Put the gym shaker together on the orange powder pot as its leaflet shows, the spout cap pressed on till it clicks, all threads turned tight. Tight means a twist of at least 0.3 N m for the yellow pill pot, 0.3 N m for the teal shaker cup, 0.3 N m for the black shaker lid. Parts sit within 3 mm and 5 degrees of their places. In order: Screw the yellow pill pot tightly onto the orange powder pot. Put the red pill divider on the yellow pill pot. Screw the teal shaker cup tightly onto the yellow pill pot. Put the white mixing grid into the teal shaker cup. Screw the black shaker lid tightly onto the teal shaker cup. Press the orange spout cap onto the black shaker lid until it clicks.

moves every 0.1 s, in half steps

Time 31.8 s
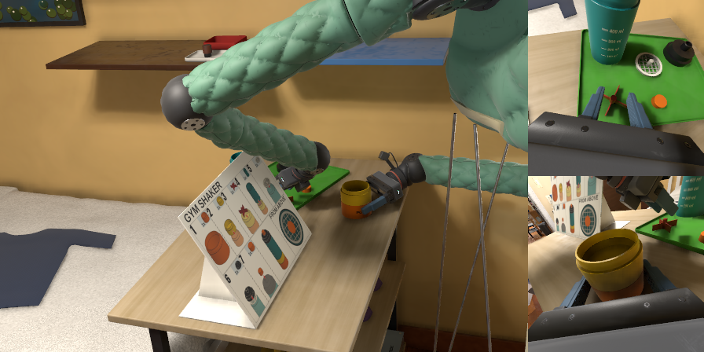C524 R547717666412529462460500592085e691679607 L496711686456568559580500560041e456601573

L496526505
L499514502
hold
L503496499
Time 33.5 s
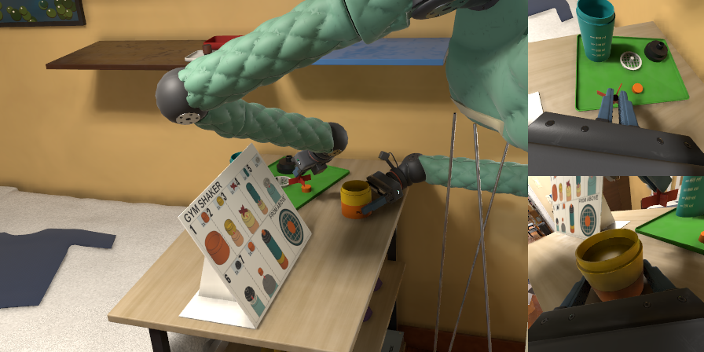C524 R547717665412529462460500592085e691679607 L511694681458568560582500557011e454597572

L606442463500506500500e506504521
L615464461500506500500e516522528
L618488460e527542534
L609504461502504501500e533550534
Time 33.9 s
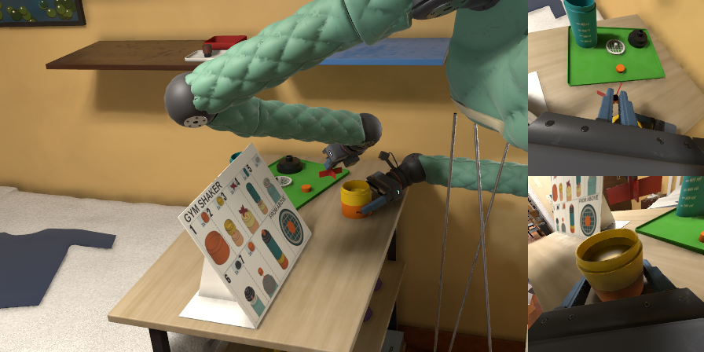C524 R547717665412529462460500592085e691679607 L534688673461568562584500554011e457601577

L595512465e534548532
L569512474500502500500
L548508482
L528504490
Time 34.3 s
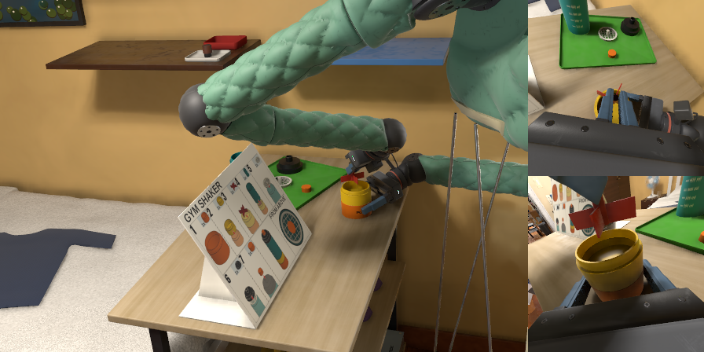C524 R547717666412529462460500592085e691679607 L547690668462568562585500553011e462609582

L516502495
hold
hold
hold
L504510499
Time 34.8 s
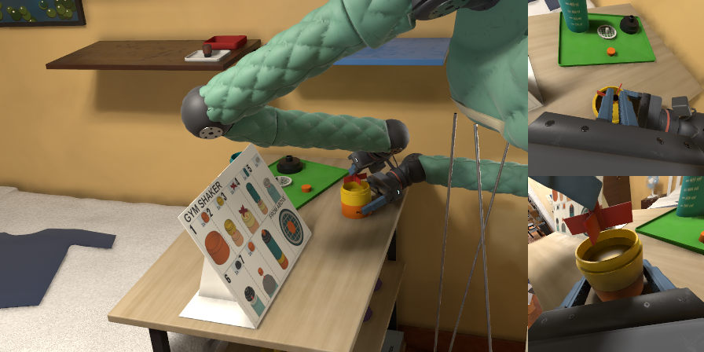C524 R547717666412529462460500592085e691679607 L548691667461568562585500553011e463610583

L504524499
L504534499
L502534501
L502534501
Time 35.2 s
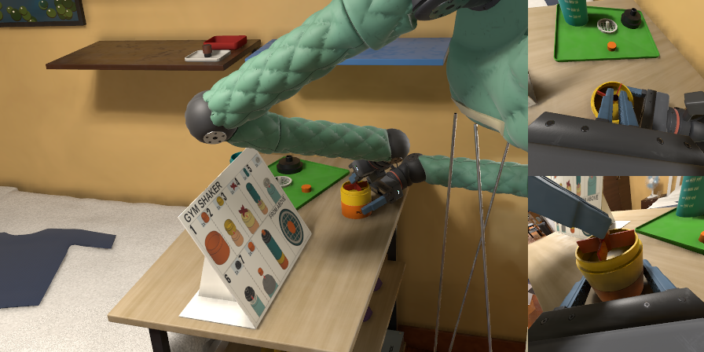C524 R547717666412529462460500592085e691679607 L548698668461568562585500553011e465613582

L503530499
L503520497
hold
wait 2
L502498501500500500513
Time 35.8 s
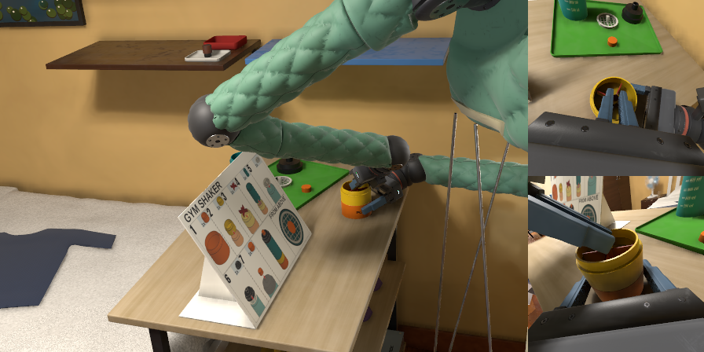C524 R547717666412529462460500592085e691679607 L548702667461568562585500553011e466615582

hold
hold
hold
L503484499
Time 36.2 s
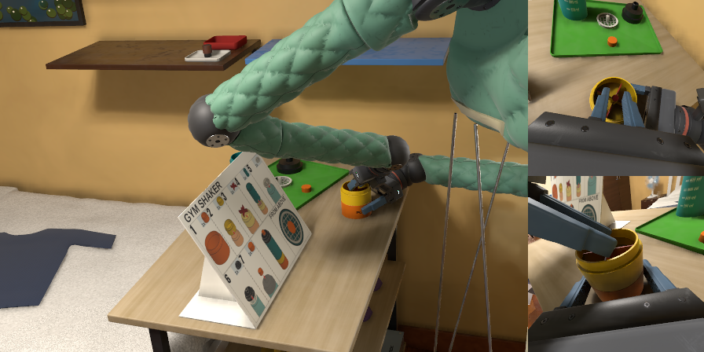C524 R547717666412529462460500592085e691679607 L548702668462568562585500553024e466615582

L503464499e490482505
L488450511501494492540e481470500
L465452531499480477540
L437470551500464462540
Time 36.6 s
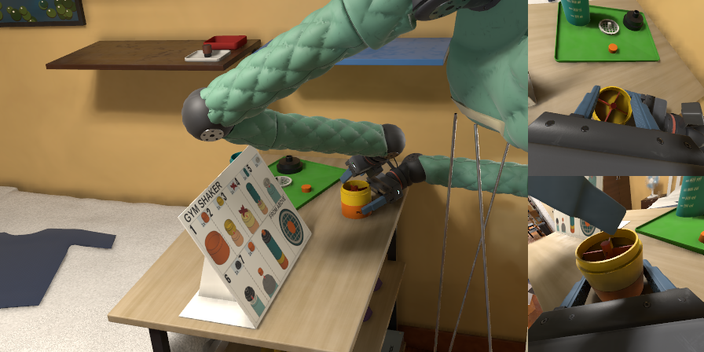C524 R547717666412529462460500592085e691679607 L545694670463571560582494558064e463610581

L417490568497450449540
R503500499 L407506575497442444524
L404508578496438446500e490486491
L404510578493436449500e496488505
